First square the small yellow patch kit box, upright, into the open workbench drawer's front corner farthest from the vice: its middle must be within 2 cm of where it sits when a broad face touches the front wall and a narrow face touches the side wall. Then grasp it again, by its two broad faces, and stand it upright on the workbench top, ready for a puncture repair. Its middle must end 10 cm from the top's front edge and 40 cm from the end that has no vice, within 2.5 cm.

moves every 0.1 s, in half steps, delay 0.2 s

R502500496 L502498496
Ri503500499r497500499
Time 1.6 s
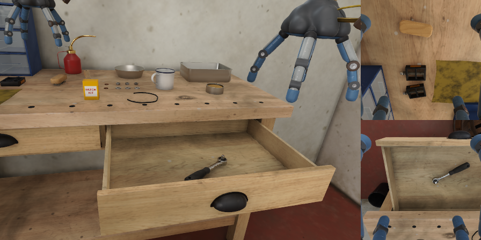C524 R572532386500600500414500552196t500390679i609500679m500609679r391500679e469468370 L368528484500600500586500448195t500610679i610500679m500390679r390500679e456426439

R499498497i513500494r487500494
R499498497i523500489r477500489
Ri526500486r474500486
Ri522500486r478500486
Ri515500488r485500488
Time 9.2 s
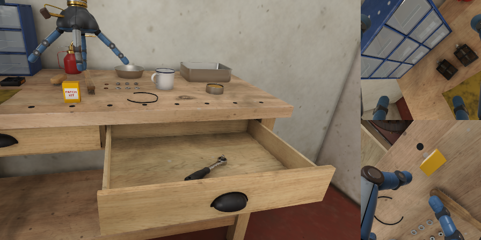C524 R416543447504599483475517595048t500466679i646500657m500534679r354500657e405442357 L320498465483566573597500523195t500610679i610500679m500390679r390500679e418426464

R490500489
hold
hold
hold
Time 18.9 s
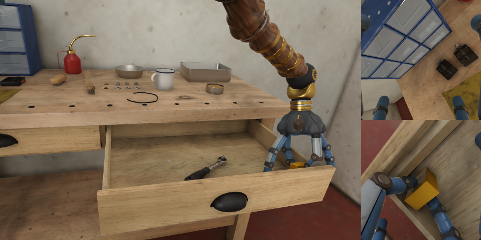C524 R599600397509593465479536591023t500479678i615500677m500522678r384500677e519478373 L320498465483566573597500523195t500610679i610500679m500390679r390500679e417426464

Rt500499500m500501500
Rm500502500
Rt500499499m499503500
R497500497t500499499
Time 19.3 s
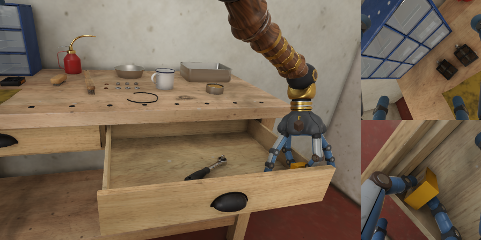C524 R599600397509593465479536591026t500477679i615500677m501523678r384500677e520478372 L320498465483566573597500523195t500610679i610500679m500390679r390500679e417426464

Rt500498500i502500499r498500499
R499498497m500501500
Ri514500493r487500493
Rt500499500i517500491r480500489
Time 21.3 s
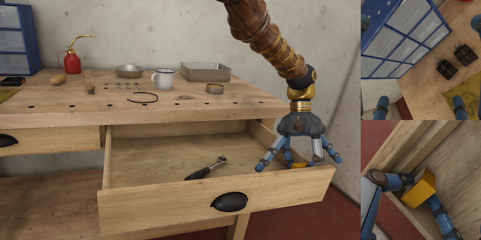C524 R599600397509593465480536591037t500471679i644500660m500528679r354500657e519478373 L320498465483566573597500523195t500610679i610500679m500390679r390500679e417426464

R499482497
R501482494
R501484494
R499482493
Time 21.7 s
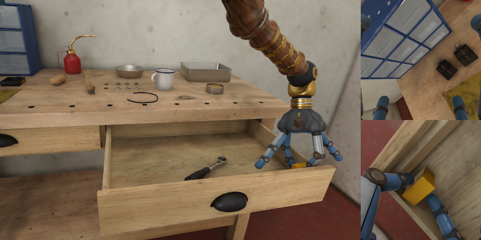C524 R599597397508593465479536591038t500471679i644500660m500528679r354500657e517477375 L320498465483566573597500523195t500610679i610500679m500390679r390500679e417426464

R501474494
R500466496
R499456497
R500456500
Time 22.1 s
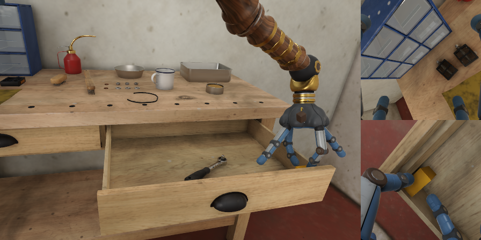C524 R599592396508593465479536591038t500471679i644500660m500528679r354500657e512477377 L320498465483566573597500523195t500610679i610500679m500390679r390500679e417426464

R500464500e492486514
R501478498e500488511
Re507494503
hold
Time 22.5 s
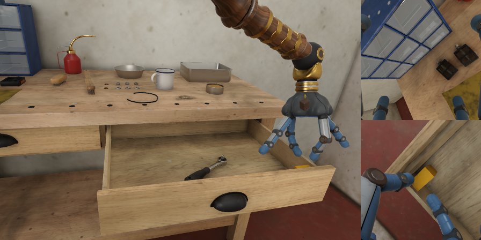C524 R599584397508593465479536591038t500471679i644500660m500528679r354500657e508475380 L320498465483566573597500523195t500610679i610500679m500390679r390500679e417426464

R499500497
hold
R499498497
hold
R500506496
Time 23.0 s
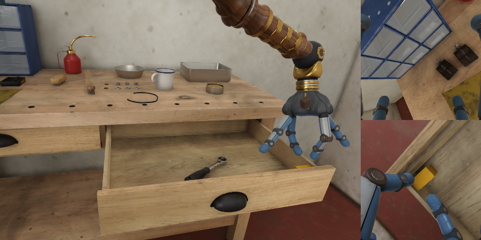C524 R599584397508593464479536591038t500471679i644500660m500528679r354500657e508475380 L320498465483566573597500523195t500610679i610500679m500390679r390500679e417426464

R500516496498500499500
R502526495498498499500
R503534493498496499500
R503534493498498499500
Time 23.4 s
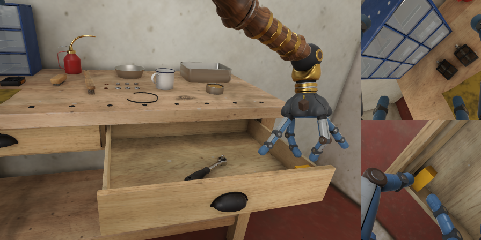C524 R599588397508593463479538590038t500471679i644500660m500528679r354500657e510476378 L320498465483566573597500523195t500610679i610500679m500390679r390500679e417426464

R501530494498498499500
R499524497
R499518497
R499510497
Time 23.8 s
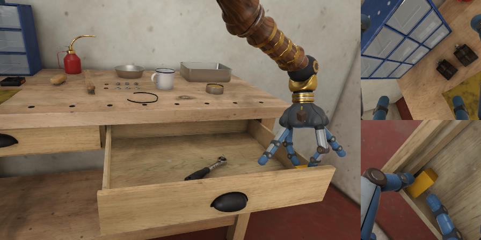C524 R599595396509592462478539589038t500471679i644500660m500528679r354500657e515478375 L320498465483566573597500523195t500610679i610500679m500390679r390500679e417426464

R501506498
R498504504
R497502507
R497502512
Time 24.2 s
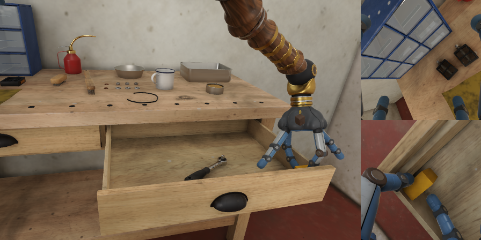C524 R599596396510592462478540589039t500470679i644500660m500528679r354500657e517478374 L320498465483566573597500523195t500610679i610500679m500390679r390500679e417426464

R496502514t500503500
R496502509t500504499
R497502503t500504499
Rt500505499
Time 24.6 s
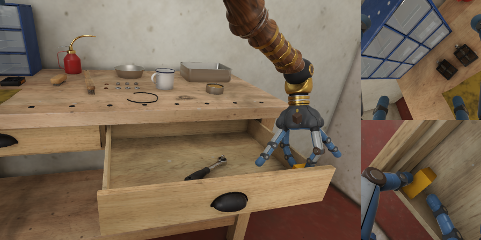C524 R599596399510592461478540589040t500468680i644500660m500528679r354500657e519477374 L320498465483566573597500523195t500610679i610500679m500390679r390500679e417426464

hold
R498504499t500506498
hold
Rt500506497
R498502499
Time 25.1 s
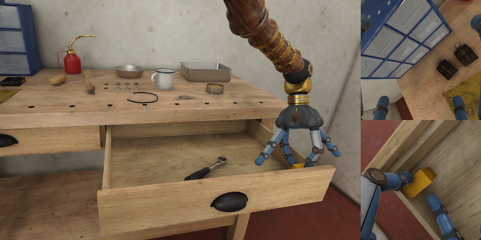C524 R599596399510592461478540589039t500470680i644500660m500528679r354500657e519477374 L320498465483566573597500523195t500610679i610500679m500390679r390500679e417426464

R498500499t500506498
R499498497
R500498491500500500500
R501502487498498499500
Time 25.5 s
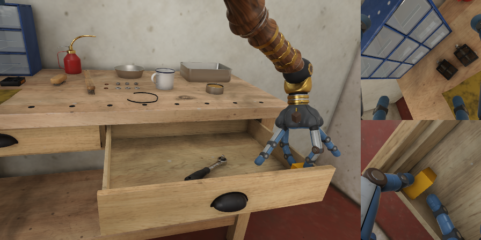C524 R599596399510592461478540589036t500473678i644500660m500528679r354500657e519477375 L320498465483566573597500523195t500610679i610500679m500390679r390500679e417426464

R501510487498498499500
R500514491t500501499
R498518495t500499500
R499522497
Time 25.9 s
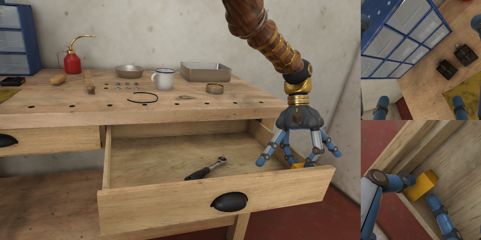C524 R599596398511591460477542588034t500475678i644500660m500528679r354500657e519477374 L320498465483566573597500523195t500610679i610500679m500390679r390500679e417426464

R501516498t500497501
R498510499
R499502497t500498501
hold
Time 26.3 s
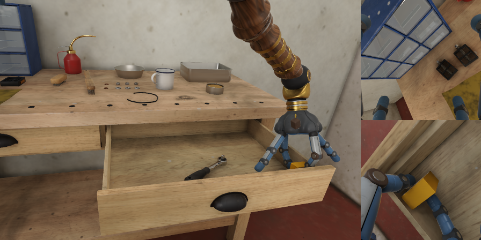C524 R599601398510591460477542588036t500473678i644500660m500528679r354500657e524478372 L320498465483566573597500523195t500610679i610500679m500390679r390500679e417426464

hold
hold
Rt500503500i502500498m500496500
Rt500505500m500494500
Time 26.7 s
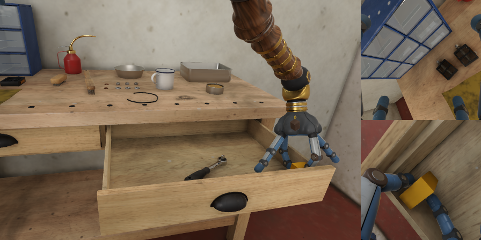C524 R599601398511591460477541588037t500471679i644500660m500528679r354500657e524478372 L320498465483566573597500523195t500610679i610500679m500390679r390500679e417426464

Rt500505500
Rt500505500m500494499
Rt500501500m500498499
Rt500504497i502500498m500492496r503500502
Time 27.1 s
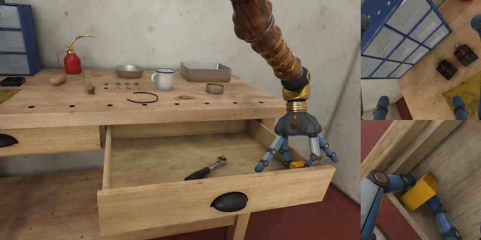C524 R599601398511591460477541588029t500476679i643500661m500524680r354500657e524478372 L320498465483566573597500523195t500610679i610500679m500390679r390500679e417426464

Rt500508495i498500501m500487493r507500506
Rt500510495i494500505m500484492r508500506
Ri493500506r508500506
Ri494500504r508500506
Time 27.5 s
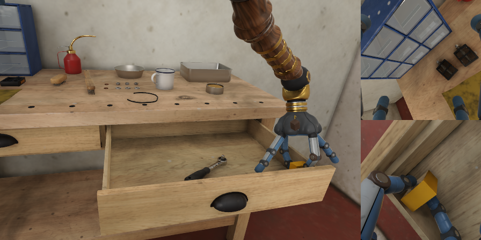C524 R599601398511591460477541588025t500478678i639500663m500522679r358500661e524478372 L320498465483566573597500523195t500610679i610500679m500390679r390500679e417426464

Ri495500504r508500505
Ri495500503r508500505
Ri494500504r508500505
Rr508500505
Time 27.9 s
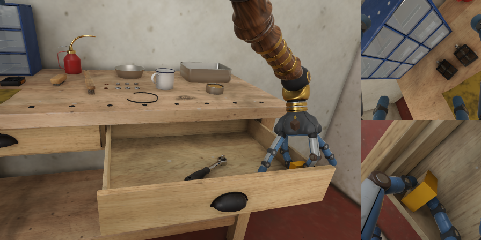C524 R599601398511591460477541588024t500478678i631500670m500522679r369500668e524478372 L320498465483566573597500523195t500610679i610500679m500390679r390500679e417426464

R499492497i495500503r508500504
R496484498i497500501r508500504
R495474502r507500504e487490514
R491464505i498500501r505500503e478488521
